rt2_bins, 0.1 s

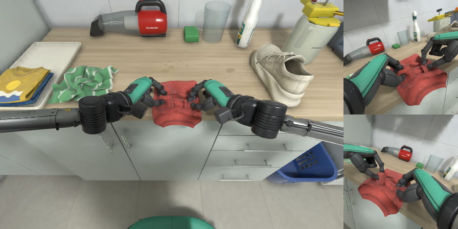R 467 -66 911, 27 51 -82, 90 17 41, 3, tips 16 40 123, 23 57 124, 6 58 124, -10 41 58, -22 41 53. L 479 32 911, 27 -52 -81, -90 16 -41, 0, tips 15 -41 123, 24 -56 125, 6 -55 124, -10 -43 58, -22 -41 53. Base. Head 0 46. Camera 131 0 1293, 60 0 -80, 0 -100 0

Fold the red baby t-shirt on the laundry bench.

0 128 128 128 127 130 126 213 128 126 128 128 130 128 128 130 128 128 128 130 128 128 129 127 128 129 129 130 130 225 128 130 128 128 126 128 128 126 128 128 128 128 128 128 128 128 128 128 128 128
